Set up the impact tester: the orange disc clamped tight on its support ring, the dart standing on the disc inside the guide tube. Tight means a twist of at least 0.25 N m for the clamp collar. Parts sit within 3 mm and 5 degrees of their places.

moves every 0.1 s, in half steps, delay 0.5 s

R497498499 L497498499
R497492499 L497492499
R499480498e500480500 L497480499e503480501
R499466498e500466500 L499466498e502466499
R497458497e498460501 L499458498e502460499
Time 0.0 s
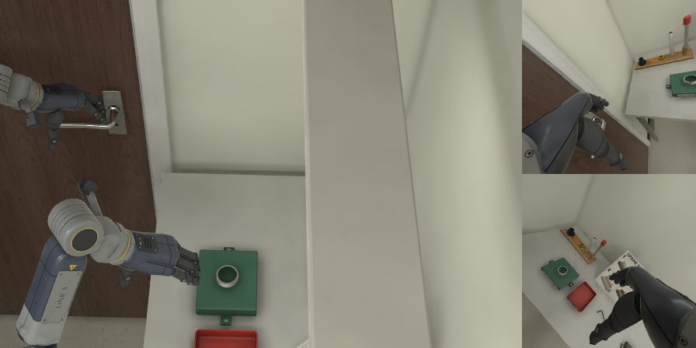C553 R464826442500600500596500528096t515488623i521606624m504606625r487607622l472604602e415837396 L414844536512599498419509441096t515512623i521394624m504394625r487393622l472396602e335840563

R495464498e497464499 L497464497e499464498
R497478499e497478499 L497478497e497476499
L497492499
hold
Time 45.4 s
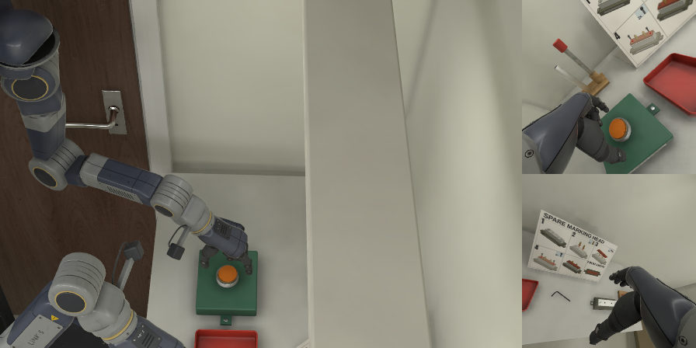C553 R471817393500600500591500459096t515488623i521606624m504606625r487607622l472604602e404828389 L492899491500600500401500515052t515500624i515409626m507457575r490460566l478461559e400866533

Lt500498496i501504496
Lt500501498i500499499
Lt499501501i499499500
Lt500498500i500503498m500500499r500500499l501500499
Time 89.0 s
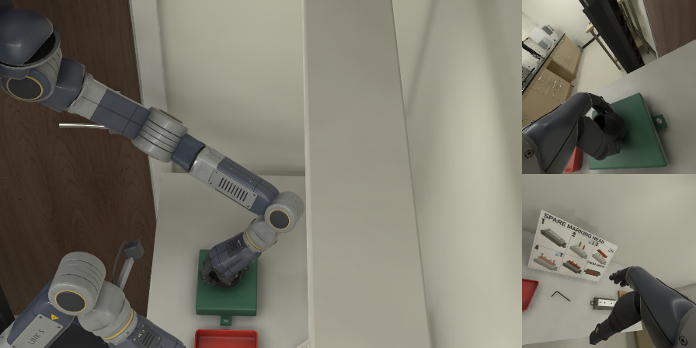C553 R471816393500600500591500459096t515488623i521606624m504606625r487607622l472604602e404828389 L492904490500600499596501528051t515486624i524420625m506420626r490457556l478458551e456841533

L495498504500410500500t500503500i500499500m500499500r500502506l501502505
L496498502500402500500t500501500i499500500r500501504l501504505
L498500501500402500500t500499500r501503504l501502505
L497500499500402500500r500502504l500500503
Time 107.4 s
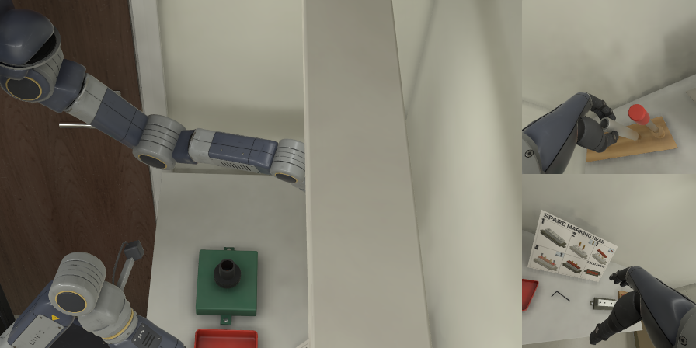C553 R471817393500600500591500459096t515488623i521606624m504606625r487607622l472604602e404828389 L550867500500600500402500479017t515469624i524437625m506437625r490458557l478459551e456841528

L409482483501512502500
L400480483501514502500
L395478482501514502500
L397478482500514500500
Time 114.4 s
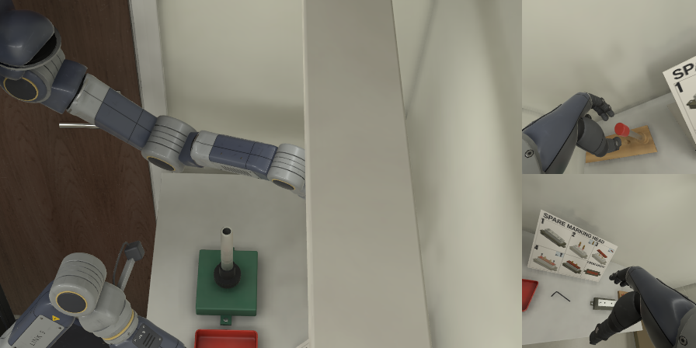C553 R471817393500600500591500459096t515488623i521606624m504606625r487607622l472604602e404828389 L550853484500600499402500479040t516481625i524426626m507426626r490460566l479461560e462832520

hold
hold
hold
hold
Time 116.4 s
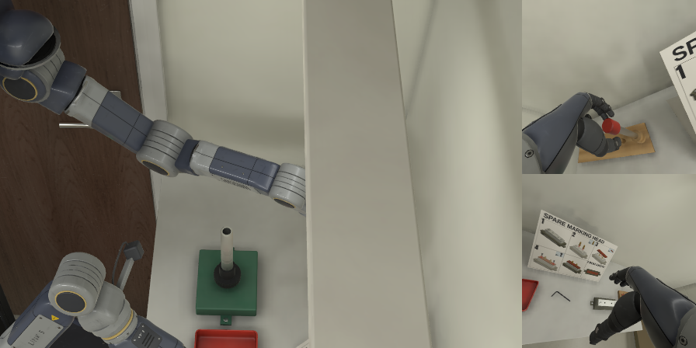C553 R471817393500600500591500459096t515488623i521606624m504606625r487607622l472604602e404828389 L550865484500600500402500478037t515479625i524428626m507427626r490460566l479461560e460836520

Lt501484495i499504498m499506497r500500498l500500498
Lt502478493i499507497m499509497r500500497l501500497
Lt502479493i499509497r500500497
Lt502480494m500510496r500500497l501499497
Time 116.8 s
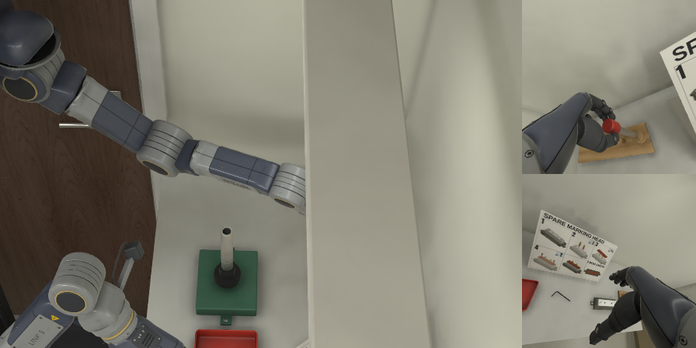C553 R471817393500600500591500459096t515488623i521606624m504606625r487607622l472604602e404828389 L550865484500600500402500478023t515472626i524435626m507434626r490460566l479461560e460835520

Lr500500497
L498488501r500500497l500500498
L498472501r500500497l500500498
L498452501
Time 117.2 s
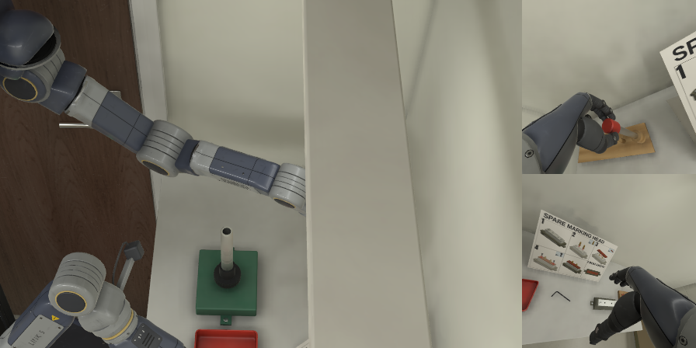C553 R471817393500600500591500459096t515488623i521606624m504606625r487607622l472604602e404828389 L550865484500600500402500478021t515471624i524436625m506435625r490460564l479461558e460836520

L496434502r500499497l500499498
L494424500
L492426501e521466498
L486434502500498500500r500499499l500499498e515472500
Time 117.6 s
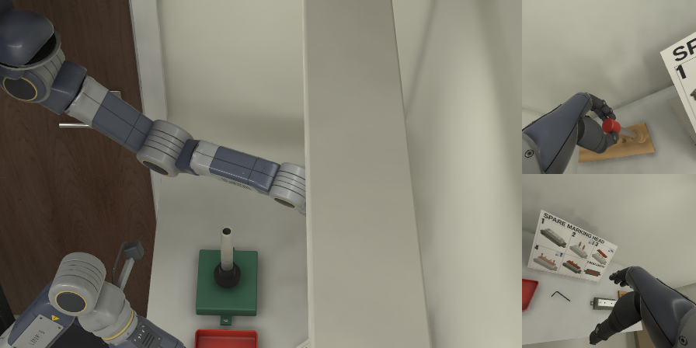C553 R471817393500600500591500459096t515488623i521606624m504606625r487607622l472604602e404828389 L550864484499600500402500478020t515471624i524436625m506435625r490460560l479460555e460835520

L476442504500496500500e509484501
L462450503500494500500
L450452505500492500500r499499499
L436450507500490500500
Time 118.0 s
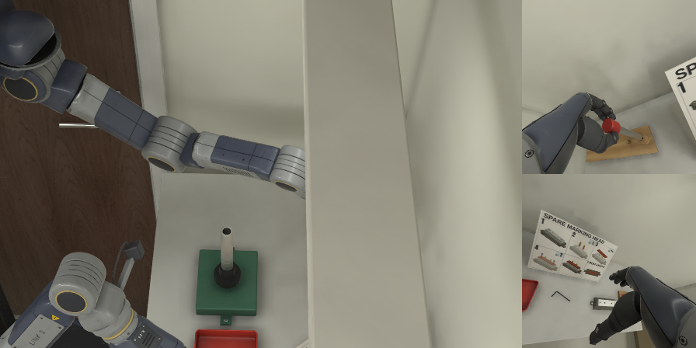C553 R471817393500600500591500459096t515488623i521606624m504606625r487607622l472604602e404828389 L550851484500600500402500478020t515471624i524436625m506435625r490459557l478459552e462831519

L421446509500488500500
L429452507501490502500
L452468505501494502500
L471480503501496502500
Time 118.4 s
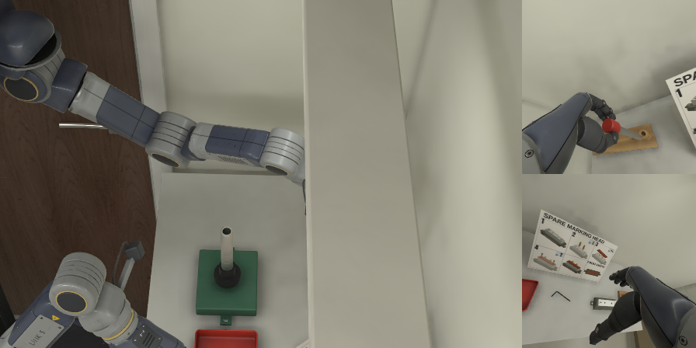C553 R471817393500600500591500459096t515488623i521606624m504606625r487607622l472604602e404828389 L544840485500600500403500475020t515470624i524436625m506435625r490458556l478458551e464829520

L479484502501496502500
L479482502
L475482502500496500500
L477478501
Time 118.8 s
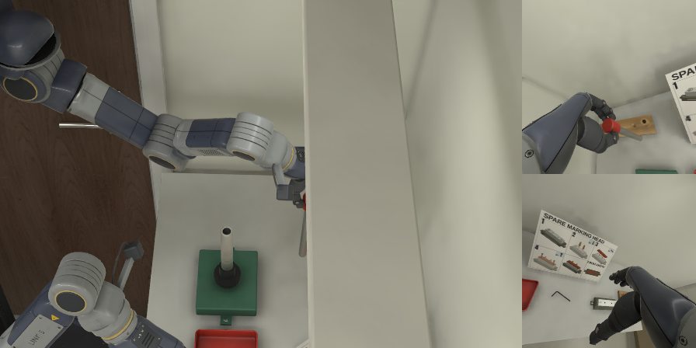C553 R471816393500600500591500459096t515488623i521606624m504606625r487607622l472604602e404828389 L530830487500600500405500468020t515470624i524436625m506435625r490457556l478458550e463831520

L481470497498498496500e480508441
L477476501499498498500e451522391
L457482505502494504500e442516385
L438468508503490503500e440498384
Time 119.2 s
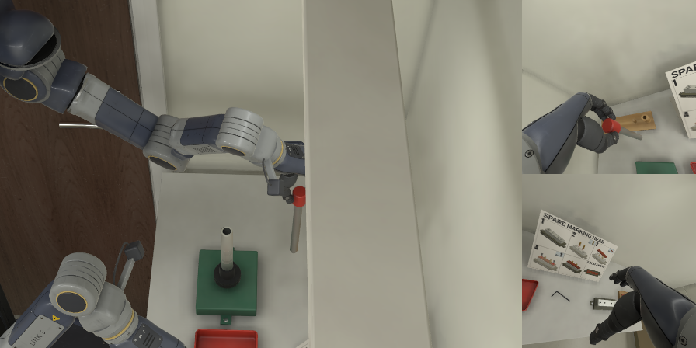C553 R471817393500600500591500459096t515488623i521606624m504606625r487607622l472604602e404828389 L525827487500600500406500465020t515470624i524436625m506435625r490457556l478458550e463830519

L428454508503488501500e437480383
L421450509502488499500e434466391
L421448509503488501500e435458406
L432454508503490501500e446458427
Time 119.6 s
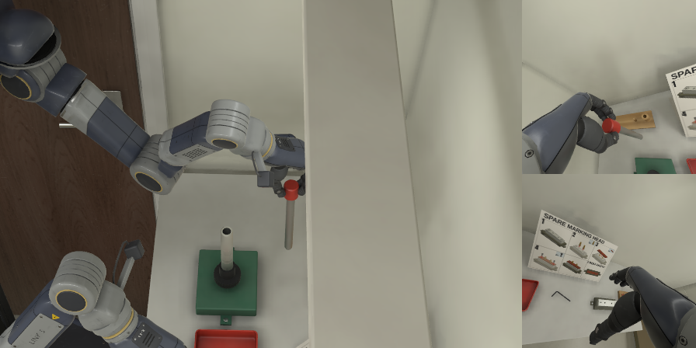C553 R471817393500600500591500459096t515488623i521606624m504606625r487607622l472604602e404828389 L520822487501600499407500463020t515470624i524436625m506435625r490457556l478458550e458832507

L444462506503492501500e456464447
L457472507503494501500e468474464
L467484505501494502500e475484476
L478500505500496500500e479498487
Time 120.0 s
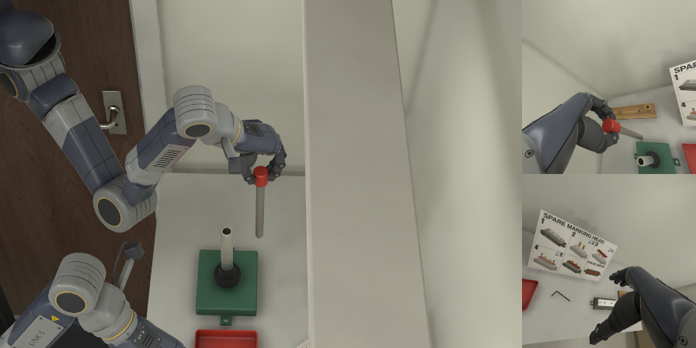C553 R471817393500600500591500459096t515488623i521606624m504606625r487607622l472604602e404828389 L505813489500600499411500455020t515470624i524436625m506435625r490457556l478458550e444829483

L486510503e477508492
L493518503e472508490
L494520502e472506490
L496512502e482504492
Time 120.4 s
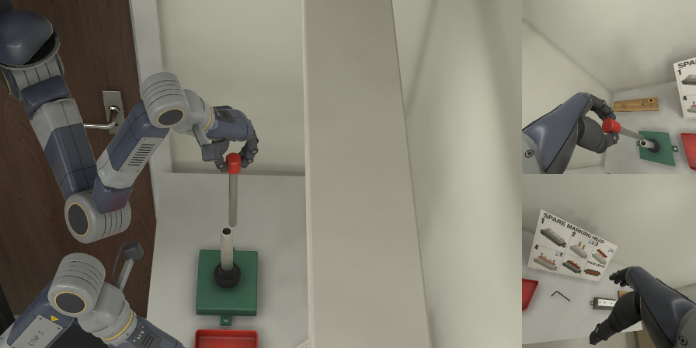C553 R471817393500600500591500459096t515488623i521606624m504606625r487607622l472604602e404828389 L494807490500600500414499450020t515470624i524436625m506435625r490457556l478458550e434822471

Li498510497r500499500
L499496503
hold
hold
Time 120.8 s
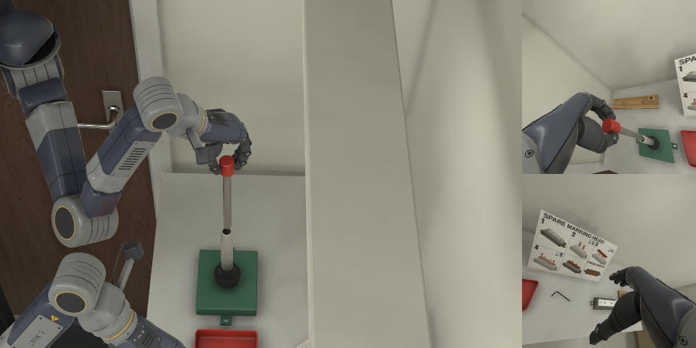C553 R471817393500600500591500459096t515488623i521606624m504606625r487607622l472604602e404828389 L492810490500600499414499449020t515470624i524436625m506435625r490457556l478458550e429823468

hold
hold
hold
L496498506e497498497
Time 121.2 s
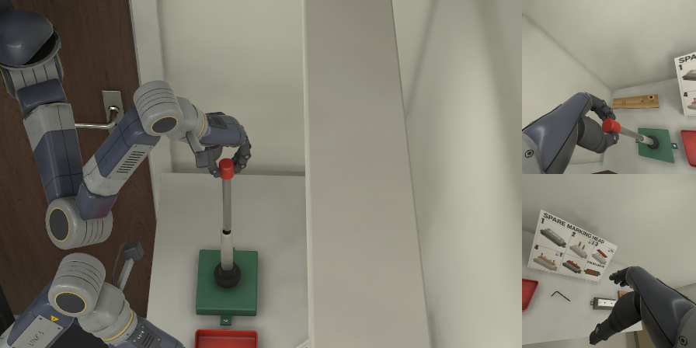C553 R471817393500600500591500459096t515488623i521606624m504606625r487607622l472604602e404828389 L492812490500600500414500449020t515471624i524436625m506435625r490457556l478458550e426823468

L496502506e488496492
L495504504e489498494
L497506503e490502497
L497508503e490502497
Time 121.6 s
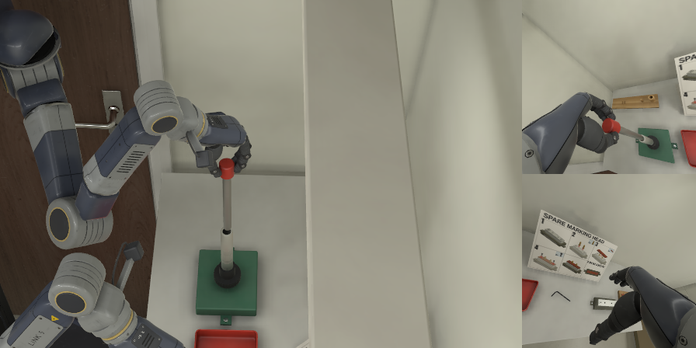C553 R471817393500600500591500459096t515488623i521606624m504606625r487607622l472604602e404828389 L492812490500600500414500449020t515471624i524436625m506435625r490457556l478458550e426823468

L499508503e487502495
L499508503e490502496
L497506503e490502497
L496508502e490502497
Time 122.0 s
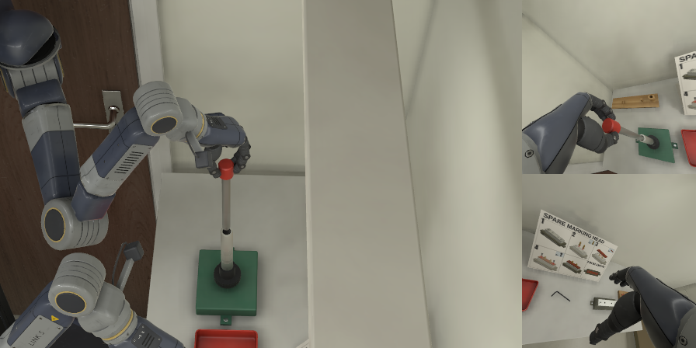C553 R471817393500600500591500459096t515488623i521606624m504606625r487607622l472604602e404828389 L492813490500600499414500449020t515471624i524436625m506435625r490457556l478458550e424823467

L496508502e487500495
L497506503e492500497
L499502503e497500499
hold
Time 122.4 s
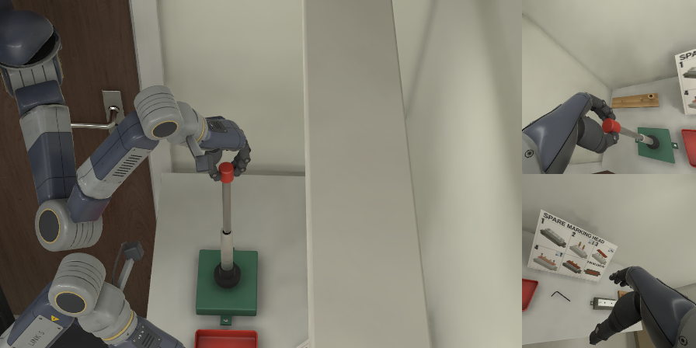C553 R471817393500600500591500459096t515488623i521606624m504606625r487607622l472604602e404828389 L492815490500600500414500449020t515471624i524436625m506435625r490457556l478458550e422823466

hold
L496500502
L497518499503500501500e484506498
L498540496504500500500e467514498
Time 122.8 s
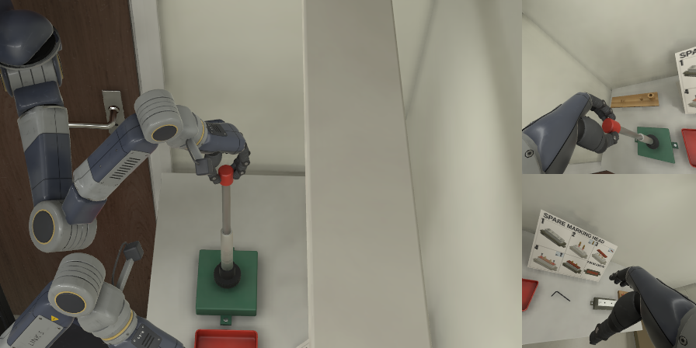C553 R471817393500600500591500459096t515488623i521606624m504606625r487607622l472604602e404828389 L491818491500600500414500449020t515471624i524436625m506435625r490457556l478458550e419824465

L498560496e463534509
L498574501e465550521
L497584503
L497586503
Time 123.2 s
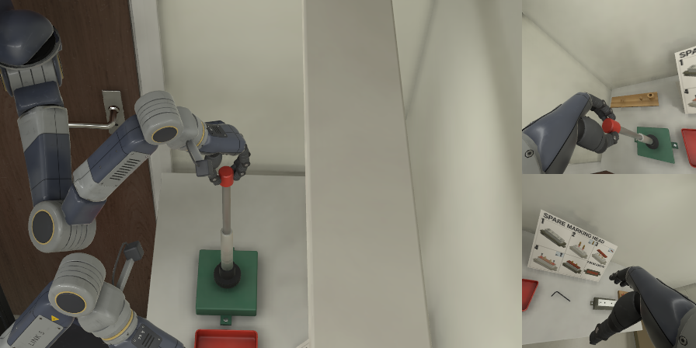C553 R471817393500600500591500459096t515488623i521606624m504606625r487607622l472604602e404828389 L492819490500600500414500449020t515471624i524436625m506435625r490457556l478458550e419824465

L498582505
L499576503
L498558501
L496536502
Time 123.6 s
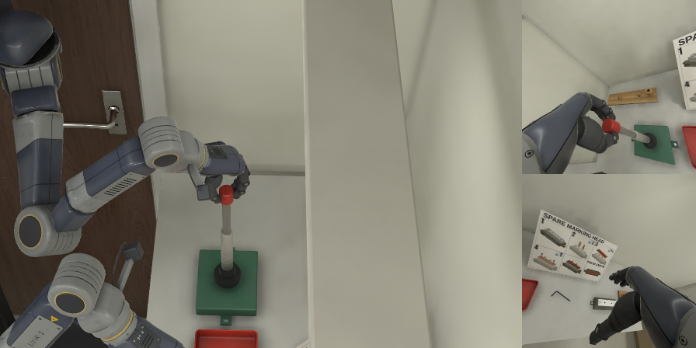C553 R471817392500600500591500459096t515488623i521606624m504606625r487607622l472604602e404828389 L492834489500600502414500449020t515471624i524436625m506435625r490457556l478458550e411831467

L497516503
hold
hold
hold
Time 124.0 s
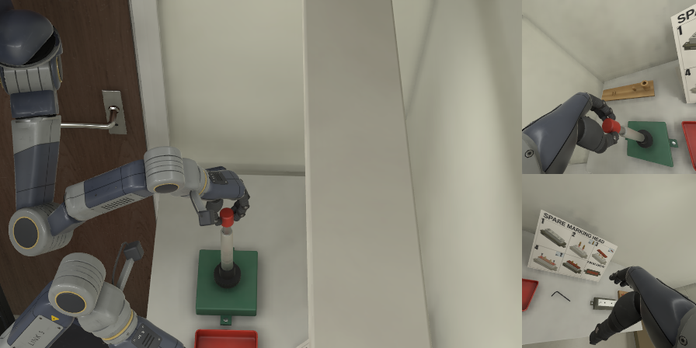C553 R471817393500600500591500459096t515488623i521606624m504606625r487607622l472604602e404828389 L492852490499600502414500449020t515471624i524436625m506435625r490457556l478458550e405843476

L499498503t501490498i499505499m500505499
L501498502t500501500i500501500m500501500
Lt500501500i500499500m500499500
L501498502t500502500i500497500m500497500
L502498504t500503500i500496500m500496500
L502496504t500508500i500492500m500492500r500501502l500501501
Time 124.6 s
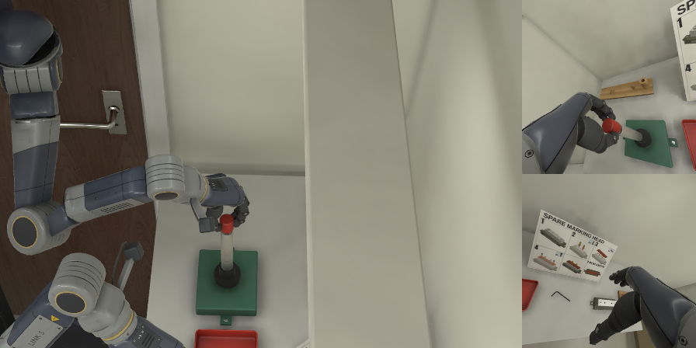C553 R471817393500600500591500459096t515488623i521606624m504606625r487607622l472604602e404828389 L492856490499600501414500449020t515471624i524436625m506435625r490457556l478458550e403846479

L499482503t500512500i500488500m500489500r500500504l501502505e505486485
L497464503r500501504l500501504
L493444505501502497500m500495499r500503504l501502504
L489436511500506496500r500502504l501501504
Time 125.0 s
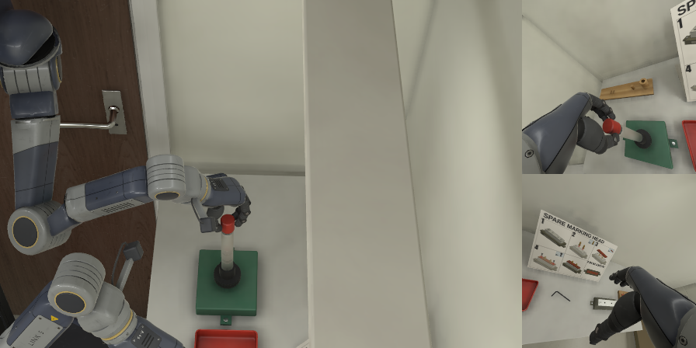C553 R471817393500600500591500459096t515488623i521606624m504606625r487607622l472604602e404828389 L492856490500600502414500449026t515473625i524433626m506432626r490457556l478458550e403846479

L479446522498514490500r500501504l501501504
L469466530496522484500r500499503
L462482535495526483500r500500502
L461490537494526481500l500500501
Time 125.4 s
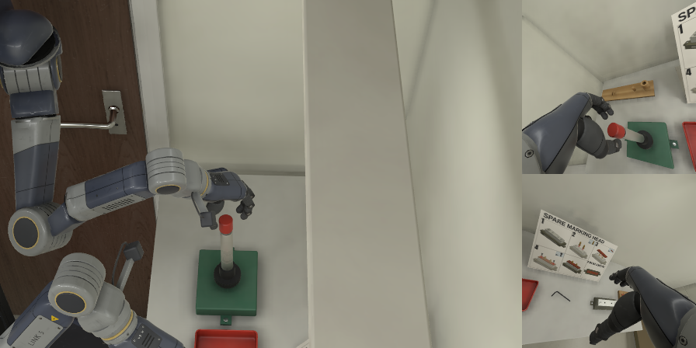C553 R471817393500600500591500459096t515488623i521606624m504606625r487607622l472604602e404828389 L492850490500600502414501449048t515485625i524421626m507421626r490458560l478460555e404843476

L464494539496528480500r500501501e467540546
L466496538497528482500
L467496535495526483500
L468496533496522484500
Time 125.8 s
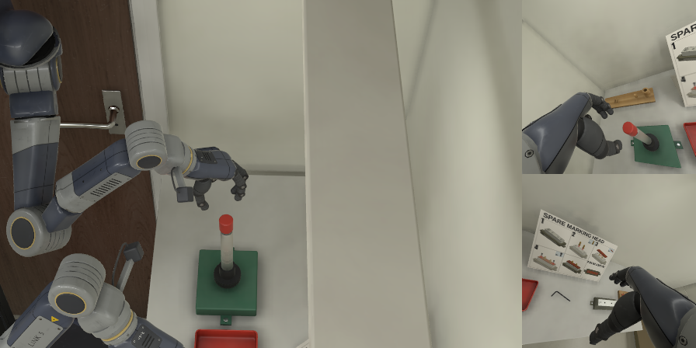C553 R471817392500600500591500459096t515488623i521606624m504606625r487607622l472604602e404828389 L488840494509600499409508460050t515486625i524421626m507421625r490459565l479461559e404843476

L474496526497518488500
L482496518496512491500
L490498508498506494500
hold
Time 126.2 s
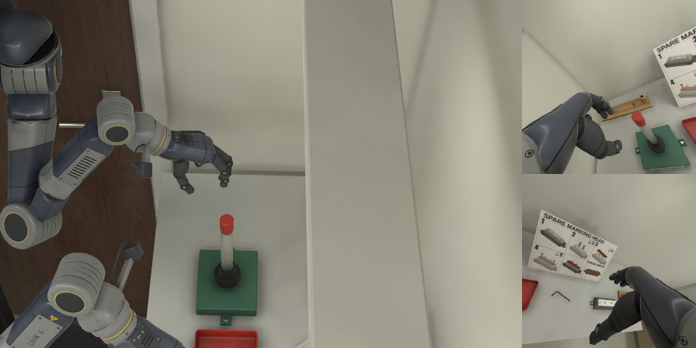C553 R471816393500600500591500459096t515488623i521606624m504606625r487607622l472604602e404828389 L481839502523597493404521479050t515486625i524421626m507421625r490460566l478461560e397852486

hold
hold
L497500503
hold
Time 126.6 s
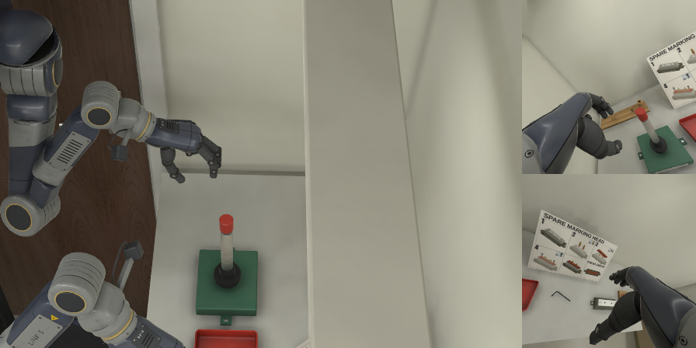C553 R471817393500600500591500459096t515488623i521606624m504606625r487607622l472604602e404828389 L476838507530594487405529490050t515486625i524421626m507421625r490460566l479461560e393859499

hold
hold
hold
hold
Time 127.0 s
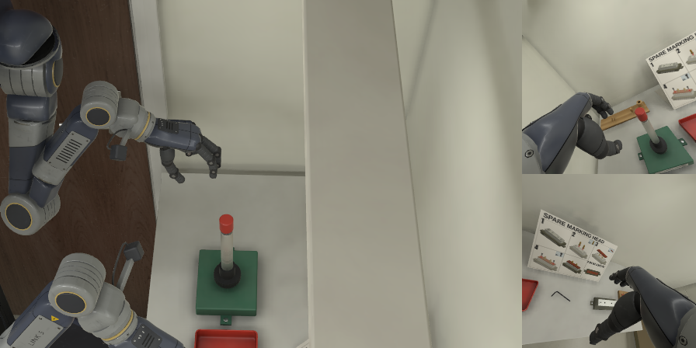C553 R471817393500600500591500459096t515488623i521606624m504606625r487607622l472604602e404828389 L476838506530594487405529491050t515486625i524421626m507421625r490460566l479461560e393860500

hold
hold
hold
hold
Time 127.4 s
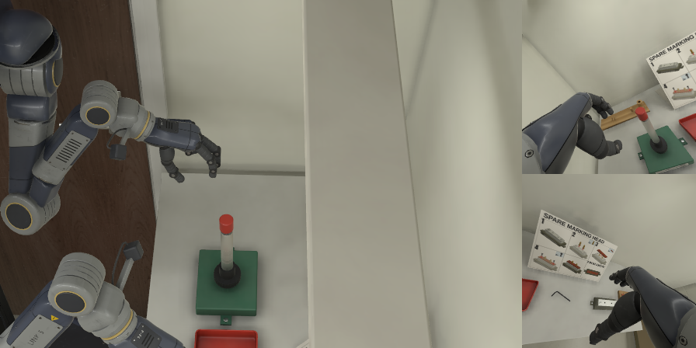C553 R471817393500600500591500459096t515488623i521606624m504606625r487607622l472604602e404828389 L476838507530594487405529490050t515486625i524421626m507421625r490460566l479461560e393860500

hold
hold
hold
hold
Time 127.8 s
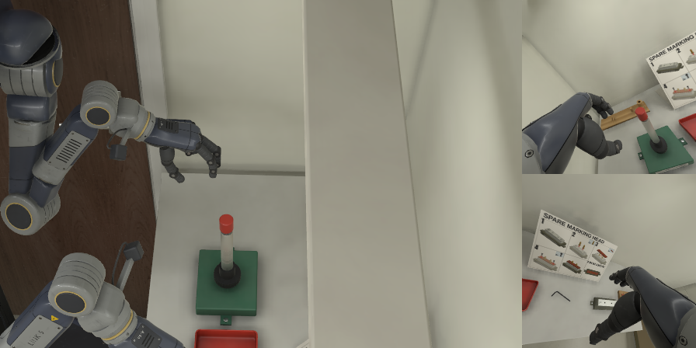C553 R471817393500600500591500459096t515488623i521606624m504606625r487607622l472604602e404828389 L476838506530594487405529490050t515486625i524421626m507421625r490460566l479461560e393860500

done
